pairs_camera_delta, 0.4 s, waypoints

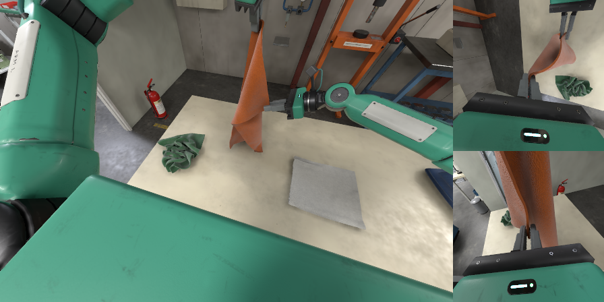R 153 -163 554, -83 -4 56, 39 -75 53, 9. L 79 -340 406, 19 15 97, -46 89 -5, 3. Base. Head 17 54. Camera 1490, 0 -58 -82

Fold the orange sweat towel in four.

R: position x=+0 y=-1 z=+0 grip=-8 | L: position x=+0 y=+0 z=+0 rotation rx=+0.0 ry=+0.0 rz=+0.1 grip=+1 | base forward=+0 left=+0 turn_left=+0.0
